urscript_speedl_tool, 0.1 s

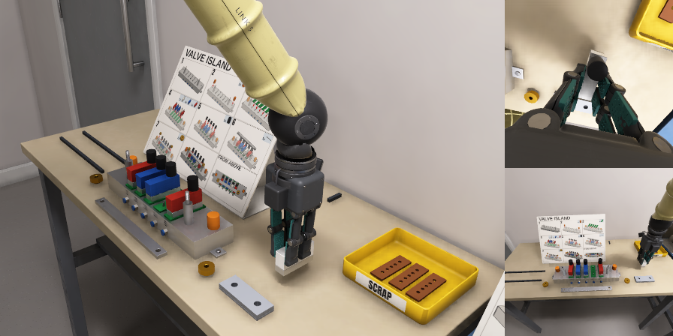R 66 497 698, -1 100 0, 64 1 -77, 21. Camera 570, 0 45 89, 100 0 0

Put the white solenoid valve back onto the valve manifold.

speedl(in_tool([-0.030, -0.160, -0.126, 0.00, 0.00, 0.00]), a=5)
rq_move(254)
